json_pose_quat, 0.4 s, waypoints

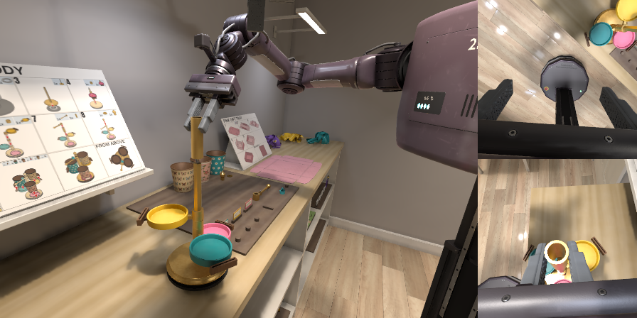R 582 -113 359, 36 56 -75, 84 -54 0, 25. L 499 118 521, 0 0 -100, 0 -100 0, 110. Base. Camera 557 398 443, -12 -95 -29, -99 12 4
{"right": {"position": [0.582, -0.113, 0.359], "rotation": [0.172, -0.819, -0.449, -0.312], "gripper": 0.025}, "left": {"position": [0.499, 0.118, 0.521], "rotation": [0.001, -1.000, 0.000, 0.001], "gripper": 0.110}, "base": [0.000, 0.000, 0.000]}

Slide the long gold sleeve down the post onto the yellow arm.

{"right": {"position": [0.582, -0.113, 0.284], "rotation": [0.172, -0.819, -0.449, -0.313], "gripper": 0.000}, "left": {"position": [0.499, 0.117, 0.521], "rotation": [0.000, -1.000, 0.000, 0.000]}}
